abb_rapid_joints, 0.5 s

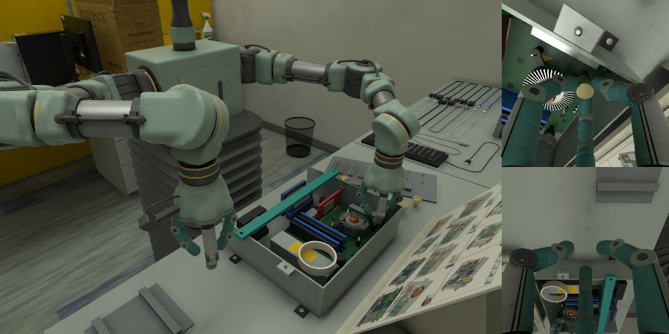R joints 115 51 -109 100 -109 106 42, 491 -303 187, 0 0 -100, -87 49 0, 32, tips 0 -24 147, 21 12 147, -21 12 147. L joints 89 23 -94 75 -123 104 80, 587 134 66, 0 2 -100, 50 87 2, 18, tips 0 17 146, 15 -9 146, -14 -8 146. Torso joints 310. Base. Camera 833 -525 587, -62 59 -51, 70 72 -2
T_ROB_R: MoveAbsJ [115.2,51.2,-109.4,100.4,-108.6,106.3,41.9], vmax, fine, tool0;
T_ROB_R: g_MoveTo 32.4;
T_ROB_R: Set_thumb [0.0,-24.2,146.8];
T_ROB_R: Set_index [20.9,11.9,146.9];
T_ROB_R: Set_middle [-20.9,12.4,146.9];
T_ROB_L: MoveAbsJ [89.5,23.1,-94.0,75.4,-123.1,104.3,79.9], vmax, fine, tool0;
T_ROB_L: g_MoveTo 17.9;
T_ROB_L: Set_thumb [0.0,17.1,146.0];
T_ROB_L: Set_index [15.1,-8.8,146.1];
T_ROB_L: Set_middle [-14.1,-8.1,145.9];
Set_torso [309.7];
Set_base [0.0,0.0,0.0];

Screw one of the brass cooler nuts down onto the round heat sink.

T_ROB_R: MoveAbsJ [115.2,51.1,-109.4,100.4,-108.6,106.3,41.9], vmax, fine, tool0;
T_ROB_R: g_MoveTo 32.1;
T_ROB_R: Set_thumb [0.0,-24.4,147.2];
T_ROB_R: Set_index [20.9,11.8,146.9];
T_ROB_R: Set_middle [-20.5,12.3,146.8];
T_ROB_L: MoveAbsJ [93.1,23.2,-101.0,84.5,-126.9,98.7,58.5], vmax, fine, tool0;
T_ROB_L: g_MoveTo 3.2;
T_ROB_L: Set_thumb [0.0,2.2,138.9];
T_ROB_L: Set_index [-4.8,3.1,134.2];
T_ROB_L: Set_middle [4.9,2.0,134.9];
Set_base [0.0,-0.2,0.0];
